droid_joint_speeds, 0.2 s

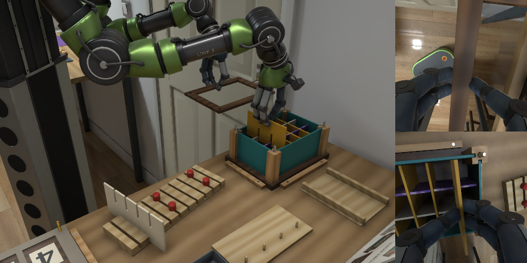R joints -24 24 79 16 -76 150, 585 21 148, -9 -13 -99, -58 -80 16, 0, tips 0 -8 145, 12 8 146, -12 8 146. L joints 11 -18 125 28 -79 135, 395 229 143, 0 0 -100, 81 -58 0, 17, tips 0 18 145, 12 -16 147, -12 -16 146. Torso joints 845. Base. Camera 658 -795 566, -26 83 -49, 96 29 -2

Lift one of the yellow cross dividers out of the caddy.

[0.02, 0.03, 0.44, -0.01, -0.46, 0.11, 1.00, 0.000, 0.000, 0.000, 0.000, 0.000, 0.000, 0.000, 0.000, 0.000, 0.00, 0.00, 0.00, 0.00, 0.00, 0.00, 0.98, 0.000, 0.000, 0.000, 0.000, 0.000, 0.000, 0.000, 0.000, 0.000, 0.000, 0.000, 0.000, 0.00]
